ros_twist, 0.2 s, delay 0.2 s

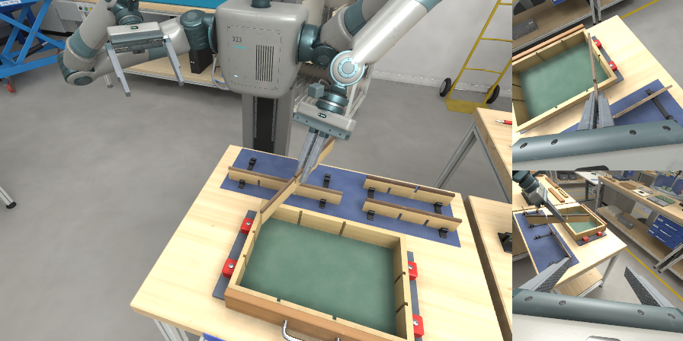R 490 -153 1150, 54 58 -61, 74 -67 2, 128. L 567 265 1019, 50 -17 -85, -35 -94 -1, 5. Base. Camera 1070 304 1495, -70 -21 -68, -30 95 2

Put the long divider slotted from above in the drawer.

right_twist: {linear: {x: 0.000, y: 0.000, z: 0.000}, angular: {x: 0.00, y: 0.00, z: 0.00}}
right_gripper: {position: 0.128}
left_twist: {linear: {x: 0.112, y: 0.051, z: 0.002}, angular: {x: 0.00, y: -0.01, z: 1.02}}
left_gripper: {position: 0.000}
cmd_vel: {linear: {x: 0.000, y: 0.000}, angular: {z: 0.00}}
